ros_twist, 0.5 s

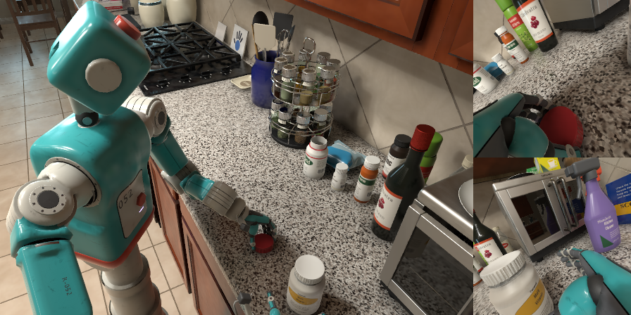R 430 -57 82, 16 96 -23, 99 -16 3, 63, tips 10 -19 75, 14 80 75, 2 81 76, -8 81 74, -19 79 60. L 330 113 16, 29 -27 -92, -67 -74 0, 44, tips 10 -2 83, 14 -55 83, 3 -57 82, -8 -52 80, -18 -53 72. Camera 434 -414 674, -25 76 -61, 95 31 0

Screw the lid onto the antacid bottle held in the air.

right_twist: {linear: {x: 0.000, y: 0.001, z: 0.000}, angular: {x: 0.00, y: 0.00, z: 0.00}}
right_gripper: {position: 0.063}
right_thumb: {thumb_x: 0.000, thumb_y: 0.000, thumb_z: 0.000}
right_index: {index_x: 0.000, index_y: 0.000, index_z: 0.000}
right_middle: {middle_x: 0.000, middle_y: 0.000, middle_z: 0.000}
right_ring: {ring_x: 0.000, ring_y: 0.000, ring_z: 0.000}
right_little: {little_x: 0.000, little_y: 0.000, little_z: 0.000}
left_twist: {linear: {x: 0.000, y: 0.001, z: 0.000}, angular: {x: 0.00, y: 0.00, z: 0.00}}
left_gripper: {position: 0.063}
left_thumb: {thumb_x: 0.001, thumb_y: 0.064, thumb_z: -0.023}
left_index: {index_x: 0.001, index_y: -0.052, index_z: -0.022}
left_middle: {middle_x: 0.000, middle_y: -0.051, middle_z: -0.019}
left_ring: {ring_x: -0.001, ring_y: -0.069, ring_z: -0.021}
left_little: {little_x: -0.004, little_y: -0.051, little_z: -0.031}
